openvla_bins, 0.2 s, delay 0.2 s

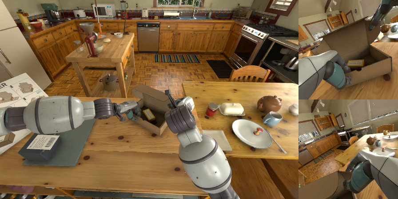R 136 24 679, -32 4 95, 91 -27 32, 26, tips 22 35 153, 30 81 155, 6 82 154. L -78 109 770, 27 66 70, -46 73 -51, 0, tips 22 -48 152, 31 -65 153, 6 -67 154. Base. Head 9 41. Camera 647, 0 -75 -66

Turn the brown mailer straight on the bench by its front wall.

133 121 136 126 112 115 55 128 128 128 128 128 128 128 127 128 135 133 123 128 114 115 0 128 128 128 128 128 128 128 128 128 128 128 128 128 128
